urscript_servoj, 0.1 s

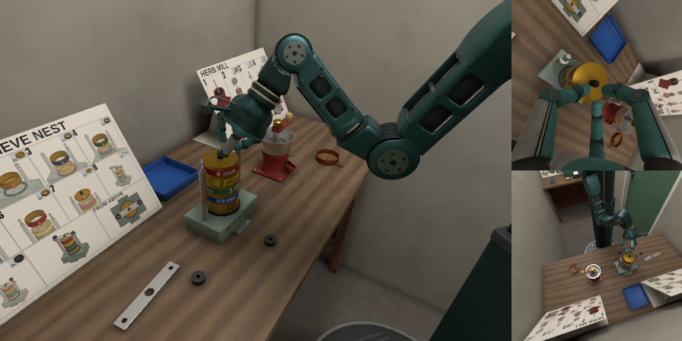R joints -59 19 116 23 -105 92, 334 407 229, 53 27 -80, 76 -58 30, 22, tips 0 -20 152, 15 9 151, -18 10 153. Torso joints 731. Base. Camera -283 537 577, 79 -26 -55, -28 -96 3
servoj([-1.0235, 0.3332, 2.0256, 0.3931, -1.8272, 1.5975])
rq_move(217)
set_thumb([0.000, -0.020, 0.152])
set_index([0.015, 0.009, 0.151])
set_middle([-0.018, 0.010, 0.153])
set_torso([0.731])
set_base([0.000, 0.000, 0.0000])

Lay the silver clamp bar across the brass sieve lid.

servoj([-1.0536, 0.2929, 2.1748, 0.3886, -1.9229, 1.6628])
rq_move(213)
set_thumb([0.000, -0.021, 0.152])
set_index([0.018, 0.010, 0.152])
set_middle([-0.017, 0.010, 0.153])
set_base([0.000, 0.000, -0.0005])
